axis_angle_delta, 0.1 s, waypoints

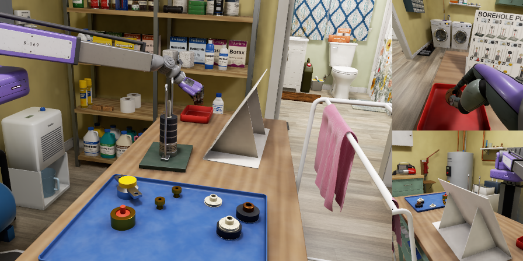R 636 700 89, 14 51 -85, 96 -27 0, 0, tips 15 32 122, 16 62 122, 7 32 70, -8 29 64, -17 31 57. Base. Camera 908 -838 503, -17 92 -34, 98 19 5

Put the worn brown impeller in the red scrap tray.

position: 0.0 0.3 -1.0; gripper: 0.0; thumb: 0.1 0.7 -0.2; index: 0.1 -0.8 -0.2; middle: 0.0 0.0 0.0; ring: 0.0 0.0 -0.1; little: 0.0 0.0 0.1
base: 0.0 -0.1 0.0
